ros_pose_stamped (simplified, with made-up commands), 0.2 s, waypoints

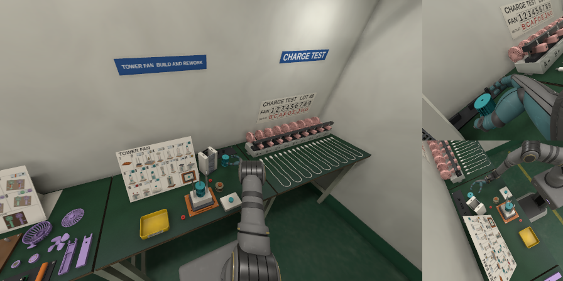R 617 -243 90, 77 58 -28, 60 -80 0, 64, tips 13 1 104, 20 78 106, 6 77 105. Base. Camera 21 127 776, 75 -29 -60, -36 -93 0
pose: {position: {x: 0.6170, y: -0.2426, z: 0.0897}, orientation: {x: -0.758, y: -0.254, z: -0.569, w: 0.192}}
gripper: {position: 0.0638}
thumb: {thumb_x: 0.0129, thumb_y: 0.0011, thumb_z: 0.1043}
index: {index_x: 0.0198, index_y: 0.0777, index_z: 0.1055}
middle: {middle_x: 0.0057, middle_y: 0.0774, middle_z: 0.1054}
base: {forward: 0.0000, left: 0.0000, turn_left: 0.000}

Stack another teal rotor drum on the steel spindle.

pose: {position: {x: 0.6328, y: -0.2620, z: 0.0711}, orientation: {x: -0.771, y: -0.212, z: -0.579, w: 0.160}}
gripper: {position: 0.0640}
thumb: {thumb_x: 0.0129, thumb_y: 0.0010, thumb_z: 0.1051}
index: {index_x: 0.0197, index_y: 0.0779, index_z: 0.1055}
middle: {middle_x: 0.0057, middle_y: 0.0775, middle_z: 0.1054}
base: {forward: 0.0001, left: 0.0001, turn_left: 0.000}
